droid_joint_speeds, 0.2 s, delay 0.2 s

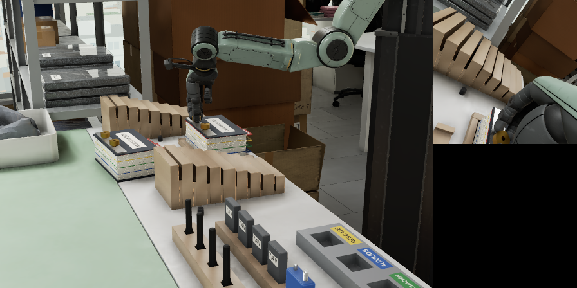R joints 55 25 75 -38 -98 85, 300 -537 109, 0 -1 -100, -83 -56 0, 16, tips 19 38 148, 31 73 150, 8 73 150, -13 51 67. Torso joints 756. Base. Camera 1785 358 583, -83 -46 -31, -48 87 -1

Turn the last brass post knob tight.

[0.08, 0.50, -0.89, 0.32, -0.33, 1.22, 0.99, 0.001, -0.006, 0.000, 0.000, 0.000, 0.000, 0.000, 0.006, 0.000, 0.000, 0.000, 0.000, 0.000, 0.000, 0.000, 0.00]
